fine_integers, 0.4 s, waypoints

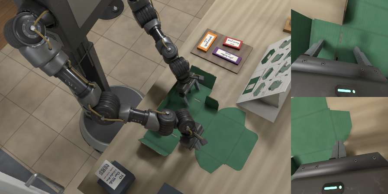R 660 -193 58, 39 -7 -92, -16 -99 0, 0. L 536 60 18, 40 -7 -92, -16 -99 0, 96. Base. Camera 713 -603 1265, -27 39 -88, 89 44 -8
66023,-19301,5782,30352,-2514,6192,0,53629,6019,1759,30320,-2456,6348,9578,0,0,0

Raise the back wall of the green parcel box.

64369,-18860,4228,30510,-2534,5640,500,53509,6266,-134,30239,-2522,6646,9591,-2,0,3
